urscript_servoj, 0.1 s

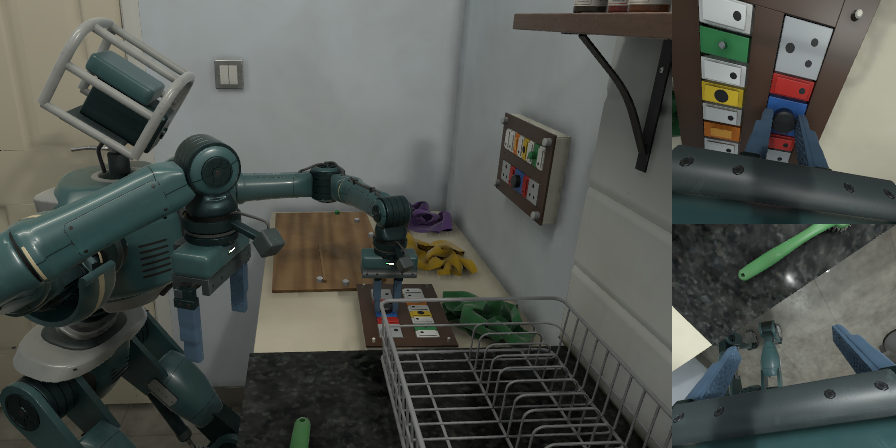R joints 131 61 -99 105 -63 111 -133, 382 -298 249, 0 0 -100, 0 -100 0, 110. L joints 89 35 -85 87 89 -95 -20, 515 168 51, 0 0 -100, -95 -31 0, 27. Torso joints 261. Base. Camera 684 -830 617, -25 90 -36, 96 28 2
servoj([2.2795, 1.0606, -1.7238, 1.8255, -1.1055, 1.9295, -2.3179]) # right
rq_move(0) # right
servoj([1.5588, 0.6128, -1.4806, 1.5194, 1.5560, -1.6551, -0.3449]) # left
rq_move(193) # left
set_torso([0.261])
set_base([0.000, 0.000, 0.0000])

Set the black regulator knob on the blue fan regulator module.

servoj([2.2804, 1.0606, -1.7233, 1.8256, -1.1048, 1.9304, -2.3175]) # right
servoj([1.5568, 0.6084, -1.4852, 1.5164, 1.5535, -1.6572, -0.3438]) # left
rq_move(158) # left
set_base([0.000, 0.000, 0.0002])
